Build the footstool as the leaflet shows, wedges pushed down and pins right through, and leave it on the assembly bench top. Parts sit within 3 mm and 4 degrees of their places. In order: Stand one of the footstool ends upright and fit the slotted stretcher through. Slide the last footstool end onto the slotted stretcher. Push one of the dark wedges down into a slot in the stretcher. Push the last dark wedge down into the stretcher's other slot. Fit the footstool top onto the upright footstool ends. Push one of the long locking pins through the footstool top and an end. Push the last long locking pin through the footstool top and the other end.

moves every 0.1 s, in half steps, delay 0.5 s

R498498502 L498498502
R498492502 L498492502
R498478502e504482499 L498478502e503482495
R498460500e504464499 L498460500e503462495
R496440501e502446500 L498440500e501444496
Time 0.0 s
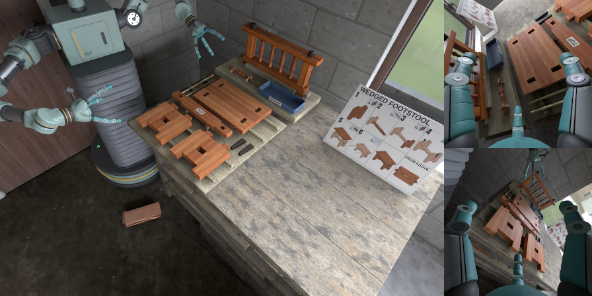C552 R388693458569523569572467439142t500418647i571541647m429541647e281673439 L491689556559554440428502431142t500582647i571459647m429459647e438604635

R496428501e502438500 L498428502e495434495
R496430501e502438500 L498430502e497434495
R498434502e504440499 L498434502e499438496
R498440502e504444499 L498440500e505442495
R498450502e504448499 L498450500e514450497
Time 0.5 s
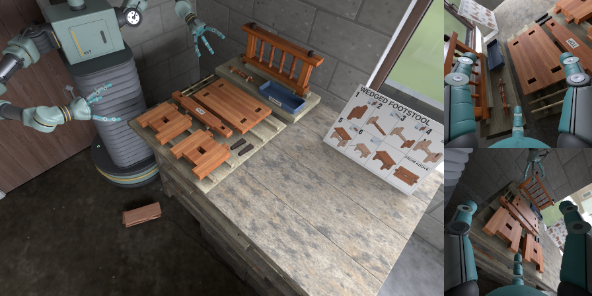C552 R388688458569523569572467439142t500418647i571541647m429541647e281669439 L491685556559554440428502431142t500582647i571459647m429459647e438600635

Re504462499 L498466502e518464496
hold
R498494500
hold
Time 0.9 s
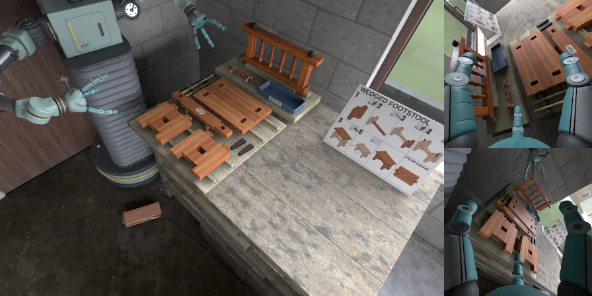C552 R388678458569523569572467439142t500418647i571541647m429541647e281660439 L491674556559554440428502431142t500582647i571459647m429459647e437590635

hold
hold
B500498501
B500492502
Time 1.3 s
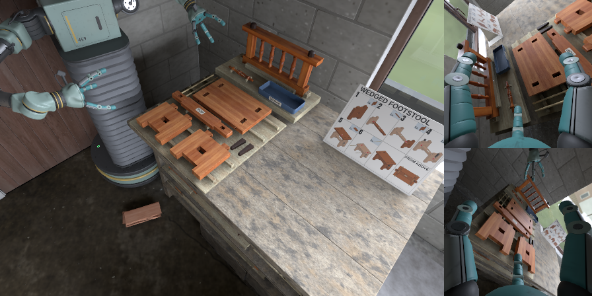C552 R388674458569523569572467439142t500418647i571541647m429541647e281655439 L491671556559554440428502431142t500582647i571459647m429459647e438586635

B500482505
B501472508
B501462511
L489492494 B502453513
B502445516
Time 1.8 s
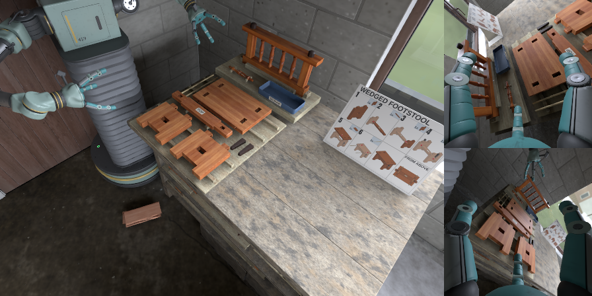C552 R388674458569524569572467439142t500418647i571541647m429541647e280655439 L491671556559554440428502430142t500582647i571459647m429459647e437586634

B502439518
B502434519
B503431519
B503430520
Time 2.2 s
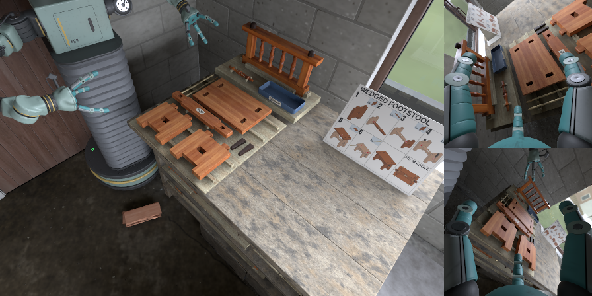C552 R379674450567523571574467441142t500418647i571541647m429541647e271655429 L479671552561554442430502428142t500582647i571459647m429459647e423585628

B502430520
B502430520
B503433519
B503438518
